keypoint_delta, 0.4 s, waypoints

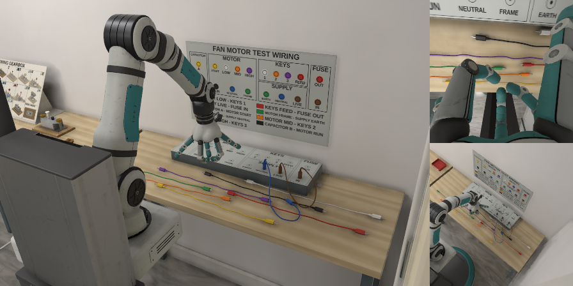R -50 696 1209, 5 100 1, 15 0 -99, 17, tips 0 -17 132, 111 -36 131, 10 13 133, -10 13 133, -112 -37 129. Base. Camera 814, -2 46 89, 100 5 0

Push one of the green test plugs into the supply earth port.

R466534495501500502475500494t500500500i501499499m500500500r500500500l500500500 B500500500
